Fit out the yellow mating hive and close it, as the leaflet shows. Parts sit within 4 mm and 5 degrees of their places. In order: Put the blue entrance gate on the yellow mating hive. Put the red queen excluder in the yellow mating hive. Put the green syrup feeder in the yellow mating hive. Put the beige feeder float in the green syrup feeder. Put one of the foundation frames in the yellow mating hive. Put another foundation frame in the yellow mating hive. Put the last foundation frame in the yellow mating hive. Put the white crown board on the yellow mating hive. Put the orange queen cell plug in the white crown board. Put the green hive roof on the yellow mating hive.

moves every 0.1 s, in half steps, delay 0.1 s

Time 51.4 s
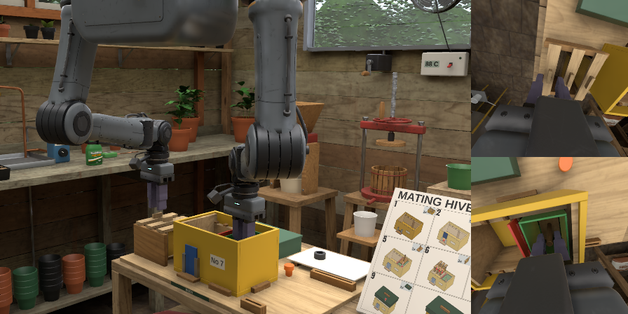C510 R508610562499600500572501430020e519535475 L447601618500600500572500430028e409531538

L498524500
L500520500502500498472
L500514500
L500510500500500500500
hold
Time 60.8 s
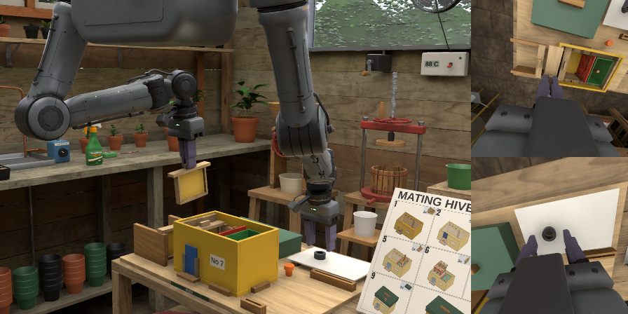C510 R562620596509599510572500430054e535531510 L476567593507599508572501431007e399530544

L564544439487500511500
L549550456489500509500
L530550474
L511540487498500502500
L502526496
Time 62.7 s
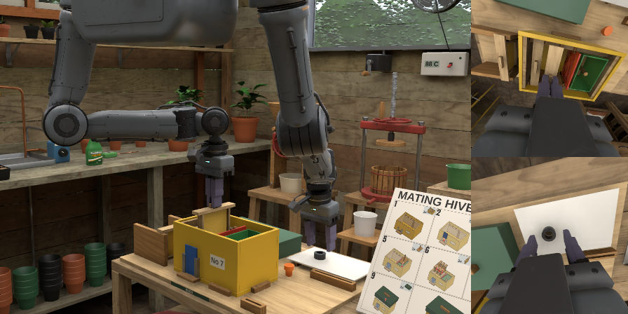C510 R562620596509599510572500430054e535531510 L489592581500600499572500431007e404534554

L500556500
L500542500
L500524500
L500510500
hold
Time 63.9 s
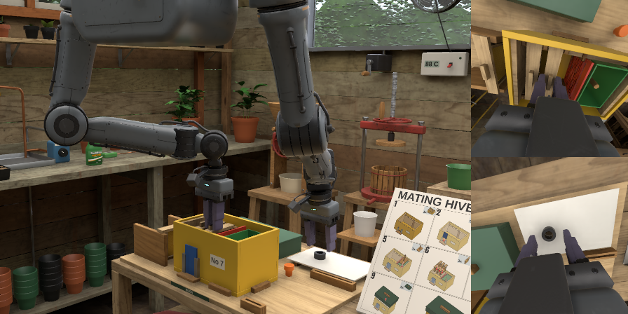C510 R562620596509599510572500430054e535531510 L489604581500600499572499431020e403534558

L498486502
L496460504
L483446513
L462446531
L441460548500500502508
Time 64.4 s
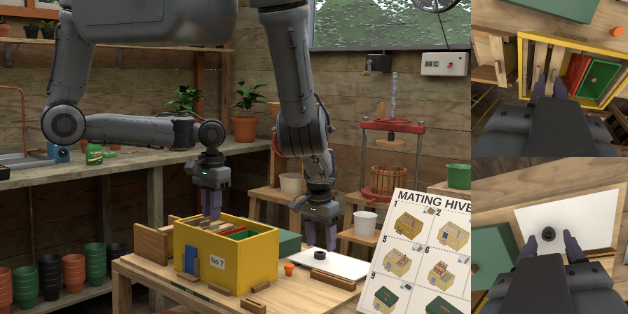C510 R562620596509599510572500430054e535531510 L485593585500600499572499431020e402533552

L428480559
L424504562502502500500
L426528560
L441542546
L468546528
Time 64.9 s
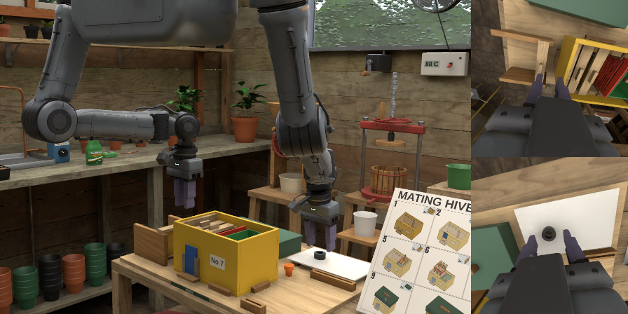C510 R562620596509599510572500431054e535531510 L466596600500600499572500430028e400530541

L485536513
L494516504
hold
L502500500
hold
hold
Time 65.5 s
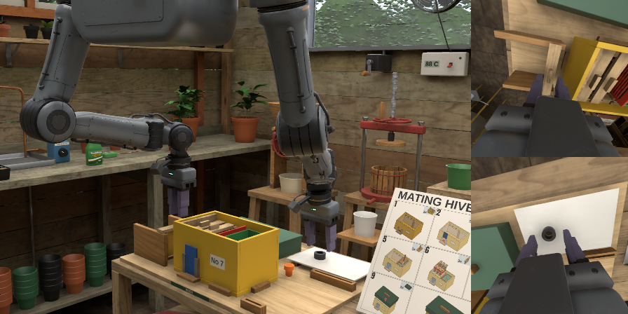C510 R562620596509599510572500430054e535531510 L464601602500600500572500430028e398530543

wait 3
L502500500
hold
hold
L500500498
hold
L500502500
L498512500
L498522500500498500500
L498524500
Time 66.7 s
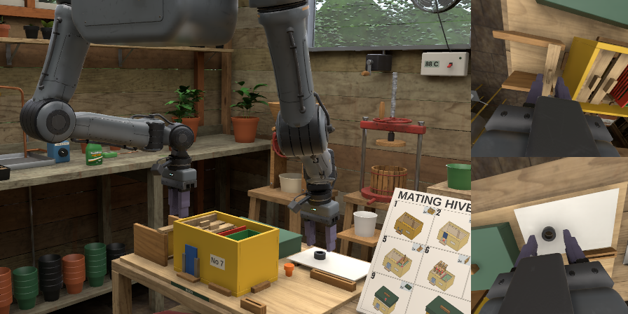C510 R562620596509599510572500430054e535531510 L464603601500600500572500430028e397530545

L500520500500500500472
L500514498
L500508498
L500504500
hold
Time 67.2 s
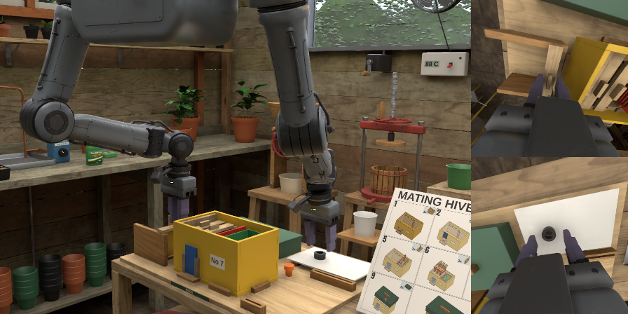C510 R562620596509599510572500430054e535531510 L464607601500600500572500431012e397531547

hold
hold
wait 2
L500472500
L500442500
L500420498
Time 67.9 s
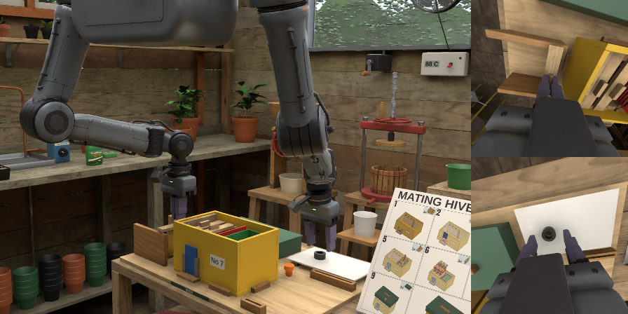C510 R562620596509599510572500430054e535531510 L464603601500600500572500431007e398530543

L502406500e543496453
L508402493502500500500e543496457
L519406487504500498500e532494468
L534418473504500496500e511496485
L551430460506500496500e496500504
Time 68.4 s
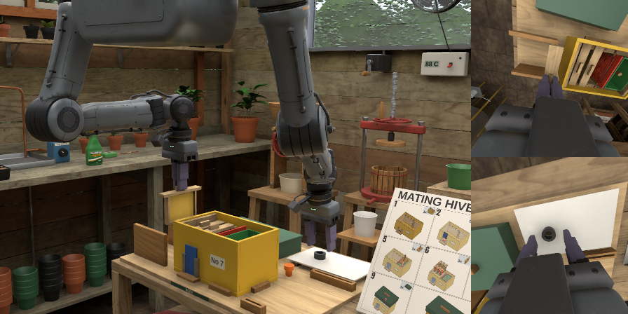C510 R562620596509599510572500430054e535530510 L467577599502600502572500431007e406529533

L562446449504500496500e494508523
L570462445502500496500e502512530
L574480438498500500500e518514533
L574500436496500502500e532514532
L566524443494500504500e534514530
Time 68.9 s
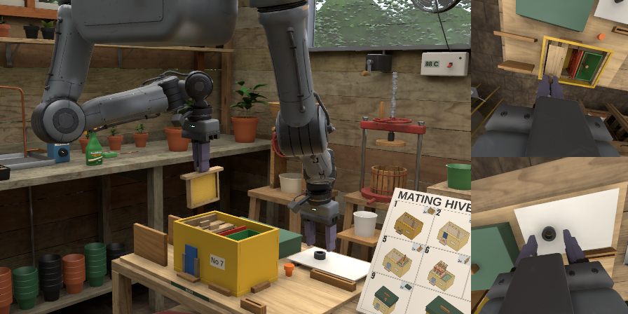C510 R562620596509599510572500430054e535530510 L485566584503600504572500431007e408532542

L555544452492500505500
L536554467494500502500
L517554483496500502500
L506540494
L502524500
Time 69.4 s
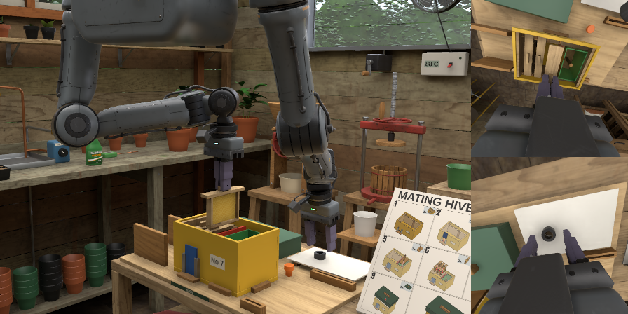C510 R562620596509599510572500430054e535531510 L495579574499600500572500431007e412534548

L500512500
hold
L500500500
hold
hold
hold
